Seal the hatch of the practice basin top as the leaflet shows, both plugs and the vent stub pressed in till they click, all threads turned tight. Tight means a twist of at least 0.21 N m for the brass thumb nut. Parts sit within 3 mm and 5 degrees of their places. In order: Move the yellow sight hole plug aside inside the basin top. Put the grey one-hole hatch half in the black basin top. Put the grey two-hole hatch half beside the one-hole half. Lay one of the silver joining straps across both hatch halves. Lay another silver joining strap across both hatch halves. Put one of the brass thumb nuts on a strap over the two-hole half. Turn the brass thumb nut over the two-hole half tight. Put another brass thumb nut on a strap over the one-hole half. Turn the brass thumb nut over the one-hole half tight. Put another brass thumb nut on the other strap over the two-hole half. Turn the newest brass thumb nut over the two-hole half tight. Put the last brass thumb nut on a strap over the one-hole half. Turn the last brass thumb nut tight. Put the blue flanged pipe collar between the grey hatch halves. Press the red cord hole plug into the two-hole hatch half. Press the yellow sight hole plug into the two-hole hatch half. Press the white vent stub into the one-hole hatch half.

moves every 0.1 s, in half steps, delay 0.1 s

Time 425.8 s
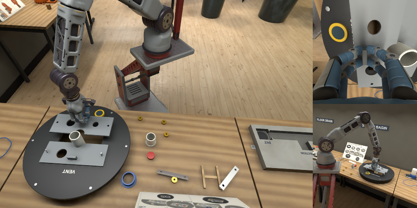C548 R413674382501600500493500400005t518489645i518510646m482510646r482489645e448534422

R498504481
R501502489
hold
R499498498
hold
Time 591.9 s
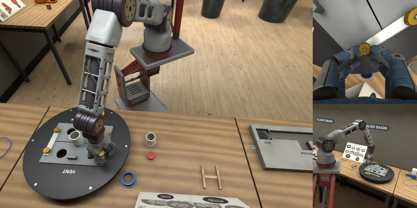C548 R445684339500600500560500580024t519480647i518521647m482518646r482481646e469550398

Rt500512495i500483493m500485494r500515494
hold
Rt500512496i500483494r500507498
Rm500497499
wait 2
R494500495500548500500
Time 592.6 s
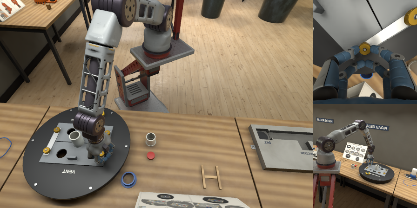C548 R445684339500600500560500580021t519482646i518519646m482507642r482493642e469550398

R487500490500598500500
R484500490500624500500
R482500494500626500500
R480500498500626500500
R481500502499626498500
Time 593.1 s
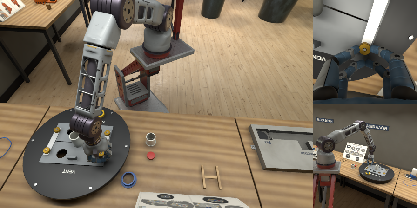C548 R441684338500600500600500505021t518482646i518519646m482507642r482494642e467552398

R482500506499626498500
R485500510500626500500
R487500513500626500500
R490500516500626500500
R492500516498626501500
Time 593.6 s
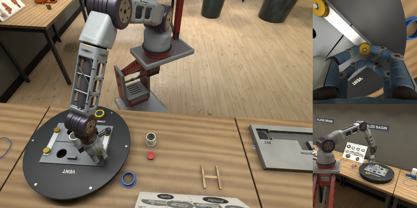C548 R437684340500600500549500413021t518482646i518519646m482507642r482494642e464552399

R498500517500626500500
R502500519500626500500
R505500516500626500500
R510500515498624501500
R513500513497624500500
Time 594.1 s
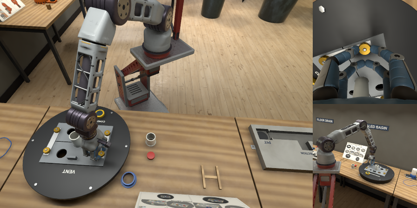C548 R437684345500600500444500417021t518481647i518519646m482507642r482494642e464549400

R516500510497626500500
R518500506500626500500
R518500501500626500500
R519500498500626500500
R518500494500626500500
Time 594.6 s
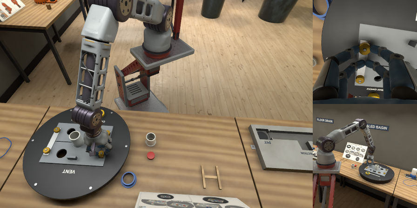C548 R442684346499600500401499513021t518481647i518519646m482507642r482494642e467547400

R515500490500626500500
R513500487498626501500
R510500484498626501500
R506500482499626498500
R504500482499618498500t500509497i499488496m500498499r500502499
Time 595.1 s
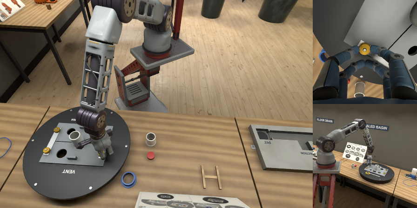C548 R445684343499600500467499595021t518482646i518519646m482507642r482494642e469548399

R501500489500578500500t500503499i500496499m500499500r500501500
Rt500499500i500501500m500501500r500499500
hold
R500500500500500500500t500499500m500501500r500499500
Rt500499500i500501500m500501500r500499500
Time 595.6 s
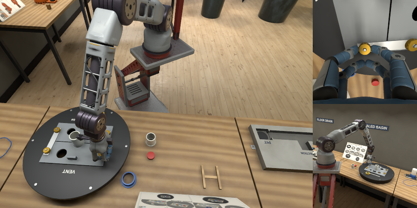C548 R445684341500600500512500599026t518479647i518521647m482508642r482492642e469549398

Rt500497500i500503500m500503500r500497500
Rt500495500i500505500m500509502r500491502
Rt500497500i500504500m500512503r500488503
Ri500501500m500511504r500488504
R500500503500492500500m500508503
R499498508500450500500r500495502
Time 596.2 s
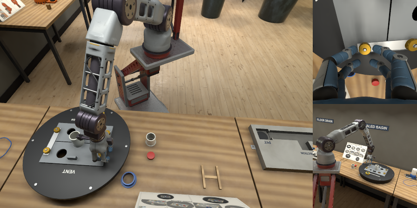C548 R445684342500600500511500599033t518476647i518525647m482521646r482479646e469549398

R498498514500406500500m500503501
R495498516500380500500m500502500r500498500
R491498517500376500500
R485498514500374500500
R483498511501374502500
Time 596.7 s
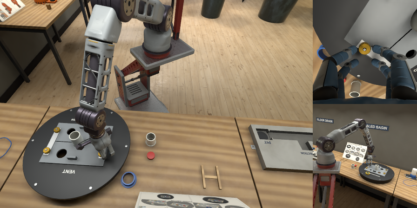C548 R444684345500600500424500565033t518476647i518524647m482524647r482476647e468547400

R482500506501374502500
R482500504500374500500
R482500499500374500500
R482500496500374500500
R483500491501374502500
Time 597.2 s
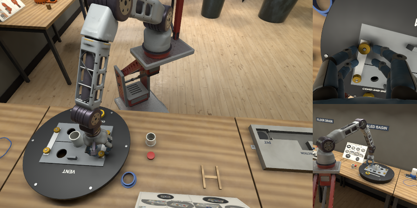C548 R439684346500600500408499461033t518476647i518524647m482524647r482476647e465547401

R485500487501374502500
R490500485500374500500
R492500483502376499500
R496500482503376500500
R500500480501374502500
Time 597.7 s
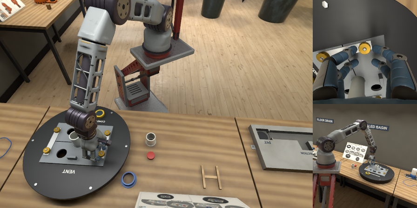C548 R436684342500600500494500400033t518476647i518524647m482524647r482476647e464550400

R506500482500374500500
R509500483500374500500
R512500486500374500500
R513500487500374500500
R517500492500374500500
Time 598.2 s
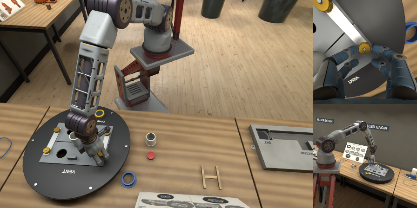C548 R439684338500600500587500450033t518476647i518524647m482524647r482476647e466552398

R519500495501374502500
R520502500501376502500
R518502504500376500500
R517504509500374500500
R514502512500382500500t500502500i500498500m500498500r500502500
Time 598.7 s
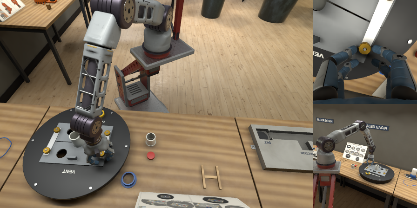C548 R443684338500600500583500555033t518476647i518524647m482524647r482476647e468551398

R509502508501424502500t500506500i500495500m500495500r500505500
R502500503500470500500i500495500
R502500499500494500500t500506500i500495500m500495500r500505500
R500500500t500502499i500497499m500498499r500503499
Rt500506497i500490496m500492497r500508497
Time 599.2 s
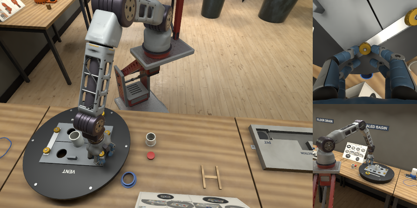C548 R444684339500600500560500580024t518481647i518521647m482518646r482482646e469550398

Rt500510496i500484494m500487495r500513495
Rt500511496i500483494m500487495r500513495
Rt500512496i500483494m500490496r500510496
Rt500512496i500483494m500495498r500505498
Rm500496499
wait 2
R494500495500550500500t500513495i500482493m500496498r500505498
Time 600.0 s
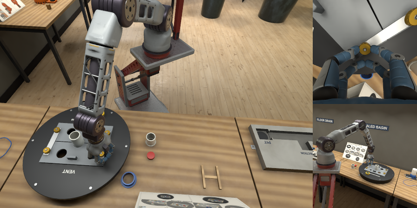C548 R444684339500600500560500580022t518482646i518520646m482506642r482493642e469550398

R487500490500598500500
R484500490500624500500
R482500494499624498500t500512496i500482494m500497499r500504499
R480500498499626498500
R481500502500626500500
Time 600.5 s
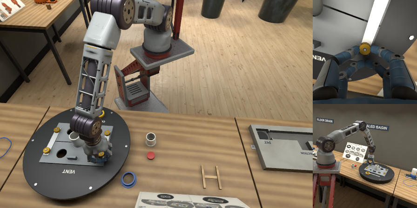C548 R441684338500600500600500505021t518482646i518520646m482506642r482494642e466552398

R482500506500626500500t501511496i500483494m500497499r500502499
R485500510500626500500t501510497i500485495m500499500r500501500
R487500513500626500500t500509497i500487496m500501500r500499500
R490500516500626500500t500508497i500488496r500498500
R494500518497626500500t500508497i500490497m500502501r500498501
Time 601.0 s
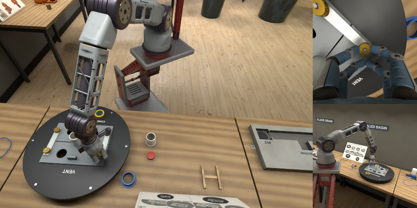C548 R437684340500600500549500413022t518481647i518519647m482508643r482493643e464552399

R496500518497626500500t500507497m500502501r500498501
R502500519500626500500t500509497i500488496m500500501r500500501
R505500516500626500500m500498499r500502499
R510500515500626500500t500510496i500486495m500497498r500503498
R513500513500626500500m500498499r500502499
